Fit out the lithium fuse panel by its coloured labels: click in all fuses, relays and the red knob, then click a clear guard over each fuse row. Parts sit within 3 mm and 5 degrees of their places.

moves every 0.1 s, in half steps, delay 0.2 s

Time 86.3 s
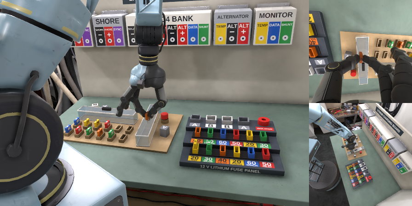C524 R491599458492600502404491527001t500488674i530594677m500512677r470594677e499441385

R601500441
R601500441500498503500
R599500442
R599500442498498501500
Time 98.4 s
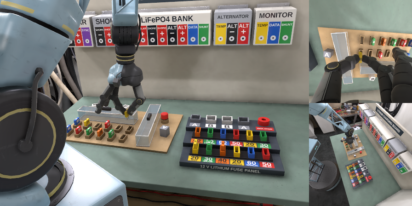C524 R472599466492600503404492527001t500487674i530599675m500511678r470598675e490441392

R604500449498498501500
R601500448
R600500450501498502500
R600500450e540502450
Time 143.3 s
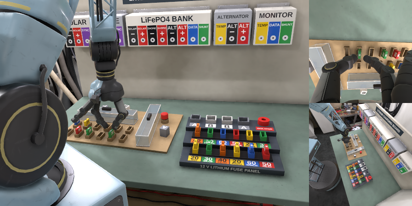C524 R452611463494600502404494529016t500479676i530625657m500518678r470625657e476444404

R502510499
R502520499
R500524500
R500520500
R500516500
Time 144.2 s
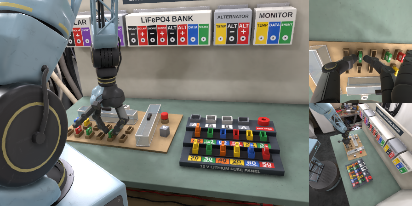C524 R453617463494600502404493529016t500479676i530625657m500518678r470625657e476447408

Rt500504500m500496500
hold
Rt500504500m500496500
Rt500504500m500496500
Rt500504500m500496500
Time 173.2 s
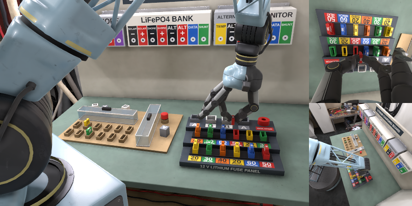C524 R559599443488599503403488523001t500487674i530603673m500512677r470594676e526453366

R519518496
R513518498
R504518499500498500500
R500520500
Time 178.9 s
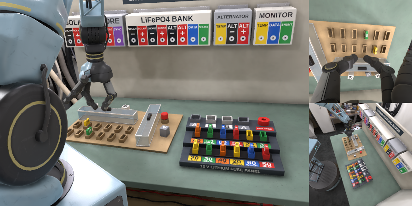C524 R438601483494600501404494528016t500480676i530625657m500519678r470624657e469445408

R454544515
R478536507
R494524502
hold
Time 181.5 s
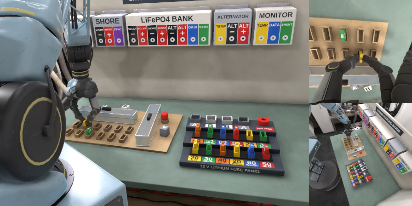C524 R424616488494600501404494529005t500486676i530625657m500514678r470624657e458456423

Rt500534479i500492506m500450463r500492506
Ri500492506r500492506
Rt500533480i500492506r500492505
Ri500492505r500492505
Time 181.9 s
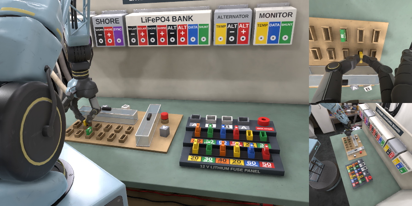C524 R424616488494600501404494529001t500488674i530615665m500513677r470615664e458457423

R500498500i500492505r500492505
R500488500i500496502r500492505
R502474499i500495503r500492504
R503454498i500495503r500492504
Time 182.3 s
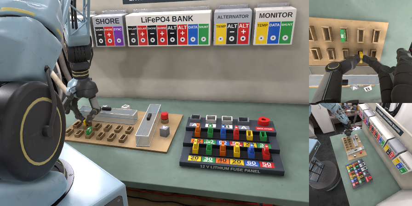C524 R424616488494600501404494529001t500488674i530605671m500513677r470606670e458456422

R512440496r500493504
R536430488
R564430479
R591442471
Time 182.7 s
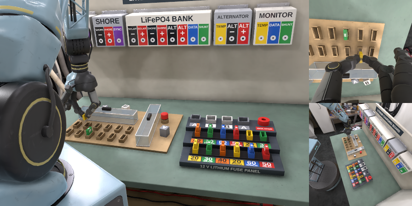C524 R425608488494600502404494529001t500488674i530601674m500513677r470598675e459452418

R604460469501498502500
R611480464
R614488462
R615494463498500501500
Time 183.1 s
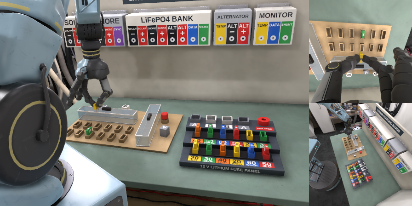C524 R441597483494600502404493528001t500488674i530600674m500513677r470595676e469443406

R615498463
R615500463500498503500
R615500463
R615500463
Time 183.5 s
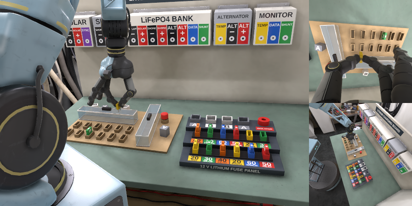C524 R467595474492600502404492527001t500488674i530600674m500513677r470595676e484440395

R615500463500498500500
R612500463
R614500462
R615500463500500503500e546506465
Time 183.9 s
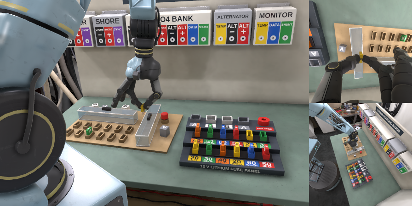C524 R487595467491600502404491526001t500488674i530600674m500513677r470595676e493440389

R615500463e549508465
R615500463
R614502462500498500500
R613500464
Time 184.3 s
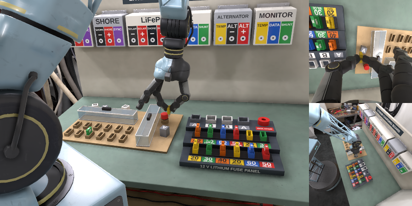C524 R513595459489599502404489525001t500488674i530600674m500513677r470595676e506442379

R613500464500498500500
R613500464
R615500463501500502500
R615500463
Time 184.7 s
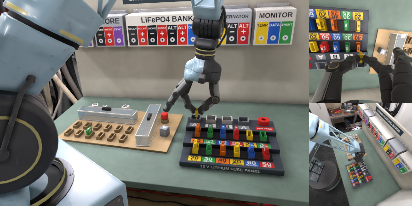C524 R534595452489599503404489524001t500488674i530600674m500513677r470595676e513445374

R612502463500498500500
R597506469500498500500
R576510475
R548516484
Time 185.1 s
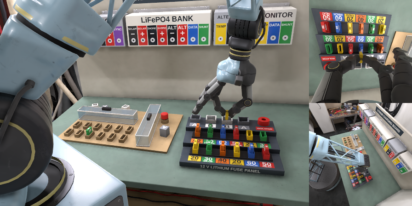C524 R557595444488599503404487523001t500488674i530600674m500513677r470595676e524450367

R527518492
R509514498
hold
hold
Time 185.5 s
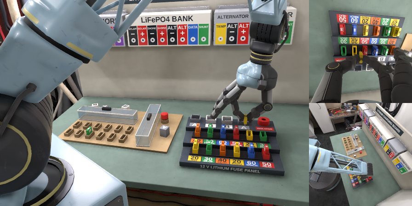C524 R568598441487599503404487523001t500488674i530600674m500513677r470595676e530455364

hold
hold
R510506497500498500500
R519512496500496500500
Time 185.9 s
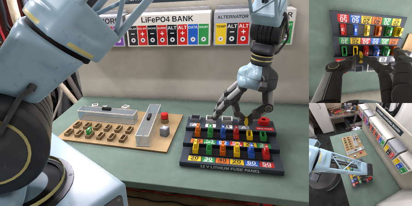C524 R569599441488599503404487523001t500488674i530600674m500513677r470595676e530455365

R520518497
R512518499
R504520499
R502520499
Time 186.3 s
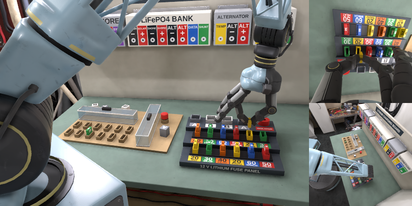C524 R572601440487599503403487521001t500488674i530600674m500513677r470595676e533458365

R500520500
R497520500
R498522501
R498526501
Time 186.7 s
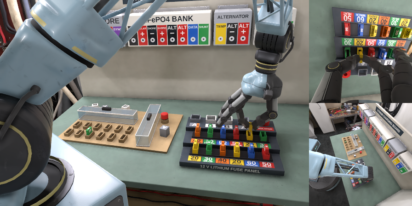C524 R572605440488599503403487521001t500488674i530600674m500513677r470595676e534460366

R498532501
R497536500t500531481r500499500
R499536498t500532480m500450464
R498524501
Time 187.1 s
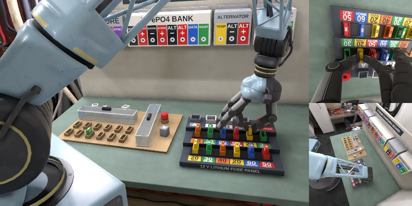C524 R572608440488599503403488521001t500489674i530600674m500513676r470595676e535461367

R498514501
R498502501
R498498501
R498496501
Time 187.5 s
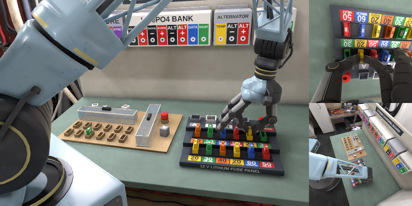C524 R572609440488599503403487521001t500490673i530600674m500514676r470594677e535462367

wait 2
Rt500517492m500471486
Rt500501500m500499500
Rt500499500m500500501
Rm500500499
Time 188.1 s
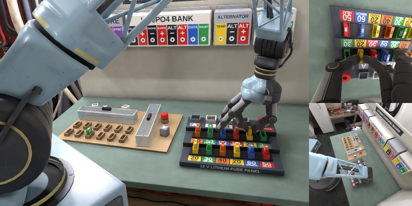C524 R572608440488599503403487521002t500488674i530600674m500514677r470594676e535462367

Rt500500499m500500499
Rt500500499m500500499
Rt500500499m500500499
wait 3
R500492500t500501499
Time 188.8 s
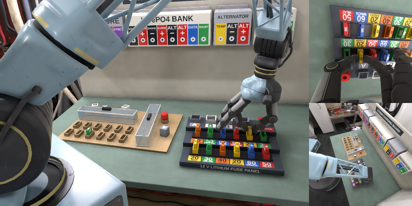C524 R572608440488599503403487521008t500485674i530600674m500516676r470594676e535462367

R500480500
R487466502
R466460505
R438466511t500497501i500510494m500500501r500513494
R410478518t500495502i500514491m500501501r500520489
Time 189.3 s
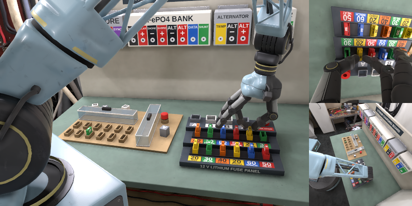C524 R571605440488599503403487521007t500486673i530600674m500516676r470594676e533459366

R391490522500502500500t500494502i500514491m500502501r500523486
R382496524499502498500i500512491m500502501r500518487
R381498525t500497501i500511491r500512491
R384500525t500498501i500509492r500507494
